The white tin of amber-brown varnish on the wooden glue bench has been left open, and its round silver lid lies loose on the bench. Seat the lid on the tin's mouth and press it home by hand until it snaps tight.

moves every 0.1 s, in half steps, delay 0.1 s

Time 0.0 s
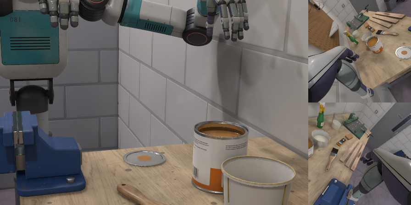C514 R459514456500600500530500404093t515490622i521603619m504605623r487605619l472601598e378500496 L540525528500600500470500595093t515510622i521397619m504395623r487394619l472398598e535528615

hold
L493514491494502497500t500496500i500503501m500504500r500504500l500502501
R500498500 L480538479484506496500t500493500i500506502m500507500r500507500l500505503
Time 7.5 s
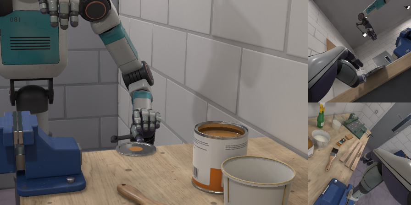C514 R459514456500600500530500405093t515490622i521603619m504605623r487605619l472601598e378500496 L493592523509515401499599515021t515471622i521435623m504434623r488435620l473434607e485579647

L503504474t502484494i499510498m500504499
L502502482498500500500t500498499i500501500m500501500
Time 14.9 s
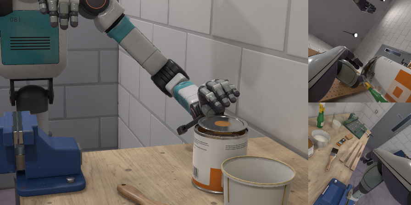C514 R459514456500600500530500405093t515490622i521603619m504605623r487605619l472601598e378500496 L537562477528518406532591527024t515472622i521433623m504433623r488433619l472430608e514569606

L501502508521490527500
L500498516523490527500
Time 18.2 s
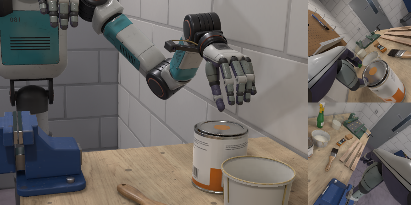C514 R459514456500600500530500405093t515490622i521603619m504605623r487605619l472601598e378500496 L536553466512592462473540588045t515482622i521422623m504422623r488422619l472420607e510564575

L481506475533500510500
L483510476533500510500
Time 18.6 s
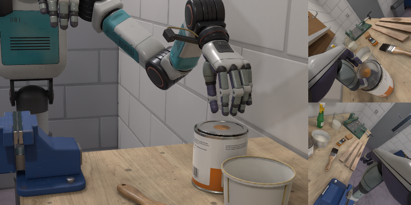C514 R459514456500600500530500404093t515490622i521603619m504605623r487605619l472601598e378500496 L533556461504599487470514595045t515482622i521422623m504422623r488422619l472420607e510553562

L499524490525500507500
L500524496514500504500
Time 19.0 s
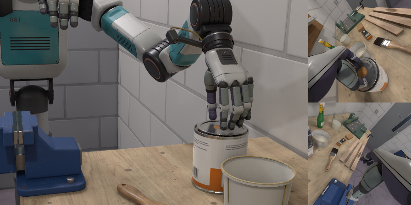C514 R459514456500600500530500405093t515490622i521603619m504605623r487605619l472601598e378500496 L532561460499600502471498596045t515482622i521422623m504422623r488422619l472420607e508546554

L499530506
L499542506
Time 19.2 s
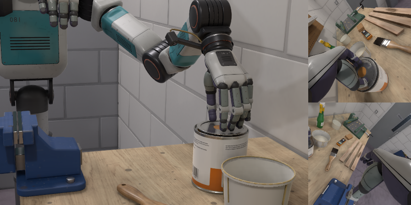C514 R459514456500600500530500405093t515490622i521603619m504605623r487605619l472601598e378500496 L532561460500600501471499596045t515482622i521422623m504422623r488422619l472420607e508547554

L499552506t500501500m500501500
L499556506
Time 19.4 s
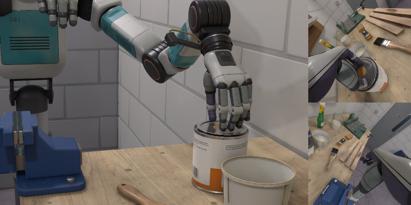C514 R459514457500600500530500405093t515490622i521603619m504605623r487605619l472601598e378500496 L532561460500600500471500596045t515481621i521422623m504421623r488422619l472420607e508548555

L500558504
Lt501491500
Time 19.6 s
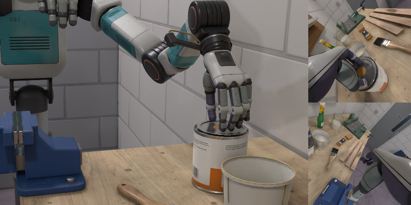C514 R459514457500600500530500405093t515490622i521603619m504605623r487605619l472601598e378500496 L532561460500600499471501596045t514481621i521422623m504420622r488422619l472420607e508548555

Lt503476494i500509499m500507499
Lt505462486i500518497m500512498
Lt505460484i500520497
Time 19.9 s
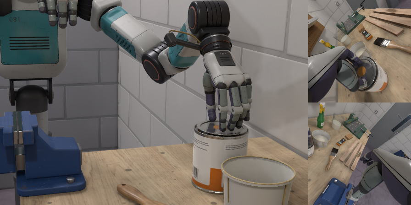C514 R459514457500600500530500405093t515490622i521603619m504605623r487605619l472601598e378501496 L532561461500600500471501596045t514480620i521421623m504420622r488422619l472420607e508548555

L499554506t499519505i501499500m500500501
L499538508t497534512i501496500m500493502
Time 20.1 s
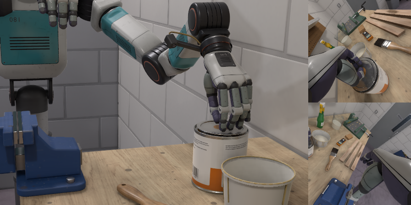C514 R459514457500600500530500404093t515490622i521603619m504605623r487605619l472601598e378501496 L532561460500600497470503595006t518449610i520426623m504429621r488422619l472420607e508549556

L500522504t497527510i501501500m500498502r500505500l500505501
L502504498t499515503i501500500m500496502r500501500l500501500
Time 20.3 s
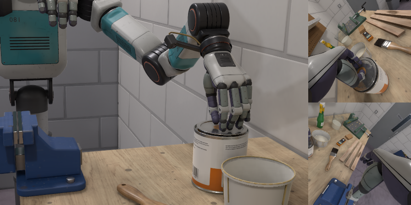C514 R459514457500600500530500404093t515490622i521603619m504605623r487605619l472601598e378501496 L532561460500600497470503595028t516468619i521423623m504427621r488422619l472420607e508549556

L500486500506500501500t498518503i501496501m500491502r500497500l500497499
L499462506496500498500t499520501i501490500m500484501r500492500l500492498
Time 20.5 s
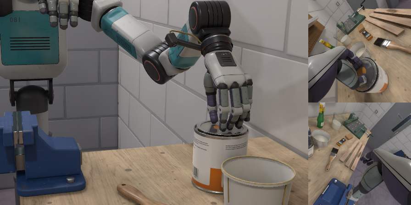C514 R459514456500600500530500405093t515490622i521603619m504605623r487605619l472601598e378501496 L532561460500600500470500596033t516475621i521424623m504429622r488425619l472423607e508548555

L496442514486500496500t500513500i500490500m500486500r500490500l500491498
L490442533477500493500t500509500i499490500m500490500r500489500l500492497
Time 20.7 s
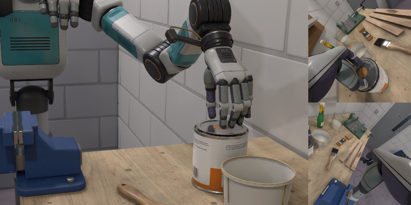C514 R459514456500600500530500405093t515490622i521603619m504605623r487605619l472601598e378500496 L532558460500600499470501596053t515487622i522419623m504419623r487420619l472418606e508547555

L485450553473500491500t500506500i499492499m500493500r500490500l500492497
L481460568471500490500
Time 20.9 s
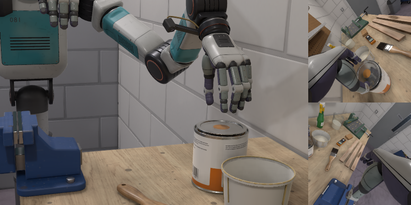C514 R459514456500600500530500405093t515490622i521603619m504605623r487605619l472601598e378500496 L531551463503600491470510595067t515494622i521412623m504411623r487413619l472413605e510549558

L476470578471500492500t500502500
L473478585473502493500
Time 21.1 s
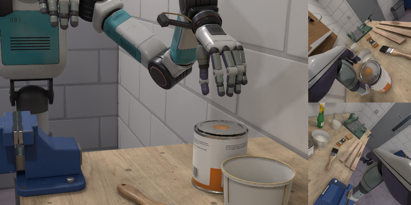C514 R459514456500600500530500405093t515490622i521603619m504605623r487605619l472601598e378500496 L530547470507598480471521593074t515497622i521408622m504408623r487408619l472408603e512555566

L473484587477502493500
L477490574482500496500
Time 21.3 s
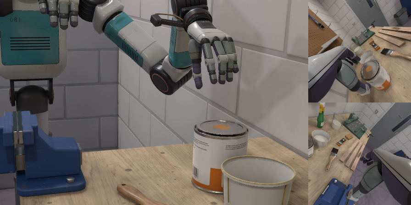C514 R459514456500600500530500405093t515490622i521603619m504605623r487605619l472601598e378500496 L527544478510595469472532590075t515498622i521408622m504407623r487407619l472408603e513561576

L481496554488500499500
L490500529
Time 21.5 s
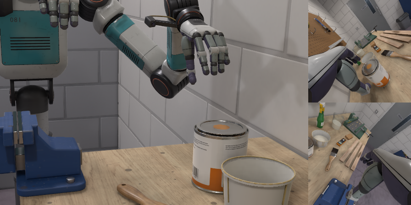C514 R459514456500600500530500405093t515490622i521603619m504605623r487605619l472601598e378500496 L524543487512592462473539588075t515498622i521408622m504407623r487407619l472408603e513565585

L497500510500500500500
L500500500
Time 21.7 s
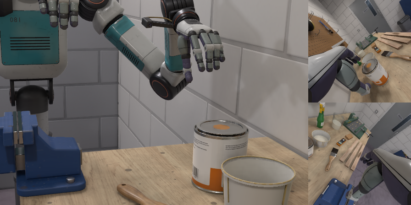C514 R459514456500600500530500405093t515490622i521603619m504605623r487605619l472601598e378500496 L523542490512591460473542587075t515498622i521408622m504407623r487407619l472408603e513567589

hold
hold
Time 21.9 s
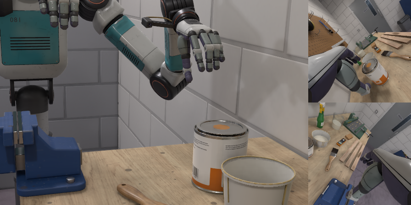C514 R459514456500600500530500405093t515490622i521603619m504605623r487605619l472601598e378500496 L523543490512591460473542587075t515498622i521408622m504407623r487407619l472408603e513567588

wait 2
L500502500
hold
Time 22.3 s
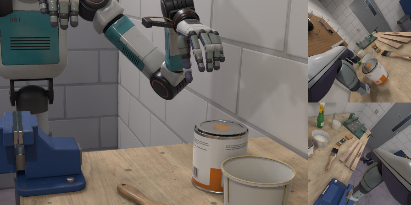C514 R459514456500600500530500405093t515490622i521603619m504605623r487605619l472601598e378500496 L523543490512591460473541587075t515498622i521408622m504407623r487407619l472408603e513567588

hold
hold
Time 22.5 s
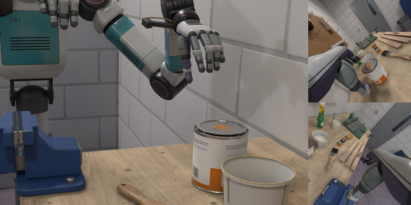C514 R459514456500600500530500405093t515490622i521603619m504605623r487605619l472601598e378500496 L523543490512591460473541587075t515498622i521408622m504407623r487407619l472408603e513567588

L500498502
hold
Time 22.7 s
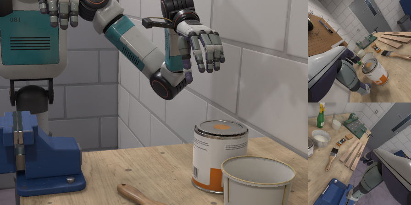C514 R459514456500600500530500405093t515490622i521603619m504605623r487605619l472601598e378500496 L523543490512591460473541587075t515498622i521408622m504407623r487407619l472408603e513567588

hold
hold
